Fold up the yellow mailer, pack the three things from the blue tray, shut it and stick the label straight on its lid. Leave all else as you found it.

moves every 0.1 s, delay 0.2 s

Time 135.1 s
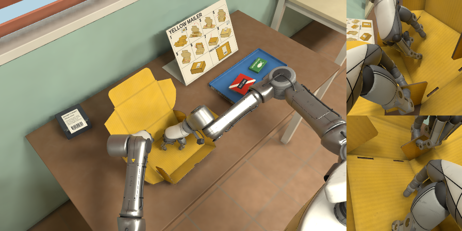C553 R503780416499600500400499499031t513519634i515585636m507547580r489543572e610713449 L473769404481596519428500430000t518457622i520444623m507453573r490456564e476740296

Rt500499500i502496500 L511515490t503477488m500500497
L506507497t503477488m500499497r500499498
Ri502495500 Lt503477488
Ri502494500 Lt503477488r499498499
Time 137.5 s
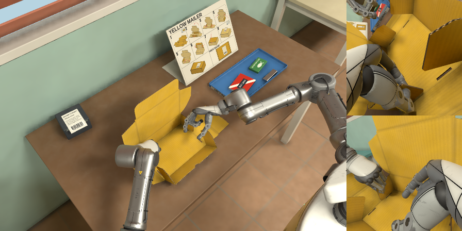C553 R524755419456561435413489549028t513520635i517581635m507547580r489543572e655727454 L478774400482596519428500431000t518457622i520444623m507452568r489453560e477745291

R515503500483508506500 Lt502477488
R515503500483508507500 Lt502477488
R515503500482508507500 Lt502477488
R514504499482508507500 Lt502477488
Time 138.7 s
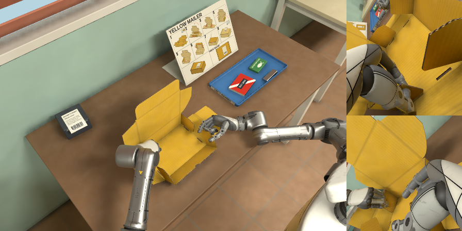C553 R537760421428508431431507572028t513520635i517581635m507547580r489543572e678769429 L478774400482596519428500431000t518457622i520444623m507452568r489453560e477744291

R500501500 Lt502477488
R499506503 Lt502477488
R496507506500501499500 Lt502477488
R492503510 Lt502477488
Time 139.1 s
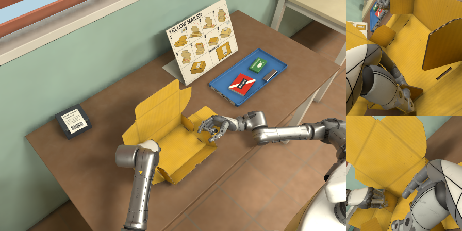C553 R537761421428508431431507572028t513520635i517581635m507547580r489543572e677769429 L478774400482596519428500431000t518457622i520444623m507452568r489453560e477744291

R488499512 Lt502477488
R487499514t500501499 Lt502477488
R487500514t500502499 Lt502477488
R487502514 Lt502477488
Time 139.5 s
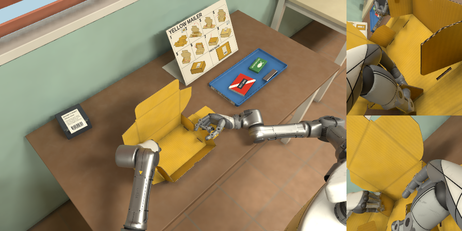C553 R533762425428509431432507573029t513519635i517581635m507547580r489543572e675767431 L478774400482596519428500431000t518457622i520444623m507452568r489453560e477744291

R487504514 Lt502477488
R488506513t500502500 Lt502477488
R489507512t500502500 Lt502477488
R490508511 Lt502477488
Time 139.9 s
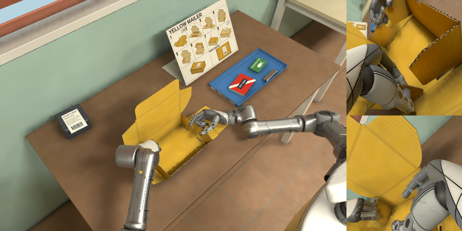C553 R527763432428509431432508572028t514520634i517581635m507547580r489543572e668763437 L478774400482596519428500431000t518457622i520444623m507452568r489453560e477744291

R492509509 Lt502477488
R496509504501500502500 Lt502477488
R499509501i499501500 Lt502477488
R500508500501501501500t500500501 Lt502477488
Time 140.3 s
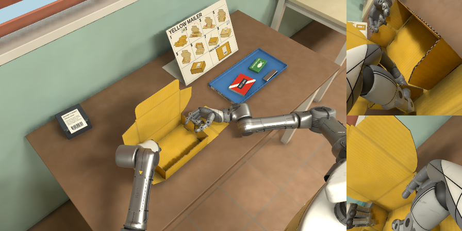C553 R523765435428509431431507572026t514521634i517579635m507547580r489543572e665760439 L478774400482596519428500431000t518457622i520444623m507452568r489453560e477744291

Rt500498501i498504501 Lt502477488
R501507499t500497501 Lt502477488
Rt499497500i497505500 Lt502477488
Rt499496500 Lt501485494i503513493
